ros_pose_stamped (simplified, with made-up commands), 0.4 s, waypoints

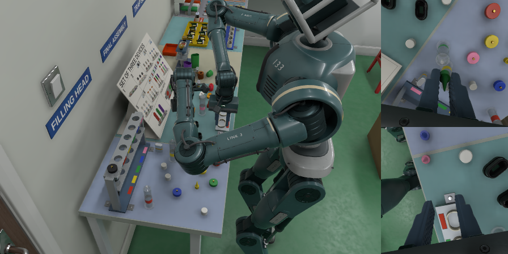R 271 -89 96, -1 0 -100, 100 0 -1, 30. L 408 21 168, 1 0 -100, -41 91 0, 14. Base. Camera 243 897 991, 11 -72 -69, -99 -16 0
right_pose: {position: {x: 0.2708, y: -0.0889, z: 0.0962}, orientation: {x: -0.706, y: -0.708, z: 0.004, w: 0.002}}
right_gripper: {position: 0.0299}
left_pose: {position: {x: 0.4076, y: 0.0209, z: 0.1679}, orientation: {x: -0.210, y: 0.978, z: 0.000, w: 0.007}}
left_gripper: {position: 0.0143}
base: {forward: 0.0000, left: 0.0000, turn_left: 0.000}

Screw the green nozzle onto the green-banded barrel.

right_pose: {position: {x: 0.2444, y: -0.0308, z: 0.0569}, orientation: {x: -0.739, y: -0.674, z: 0.003, w: 0.001}}
left_pose: {position: {x: 0.4073, y: 0.0207, z: 0.1670}, orientation: {x: -0.211, y: 0.978, z: -0.001, w: 0.007}}
left_gripper: {position: 0.0104}
